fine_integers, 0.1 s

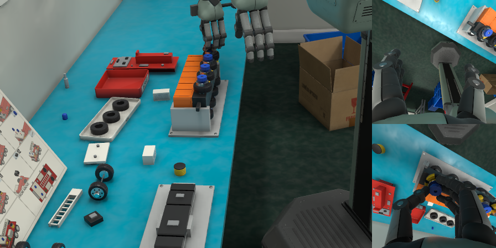R 402 -178 159, 1 0 -100, -14 99 0, 22, tips 0 -17 144, 23 13 145, 0 22 147, -23 11 145. L 421 242 318, 0 0 -100, 0 -100 0, 126, tips 0 76 145, 23 -74 147, 0 -74 147, -23 -74 147. Base. Camera 826 1428 808, -17 -86 -49, -97 24 -7
40167,-17845,15920,-2151,31249,-58,2184,0,-1709,14396,2303,1265,14456,0,2245,14682,-2303,1128,14465,42056,24192,31829,-31407,-11,25,12610,0,7573,14487,2303,-7406,14654,0,-7407,14654,-2303,-7407,14654,0,0,0

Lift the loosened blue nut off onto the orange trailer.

40214,-17785,15956,-9029,30006,-1,732,0,-777,14069,2303,1198,14457,0,1199,14386,-2303,1105,14467,42046,24245,31816,-31414,-13,8,12610,0,7573,14487,2303,-7406,14654,0,-7406,14654,-2303,-7407,14654,7,2,2
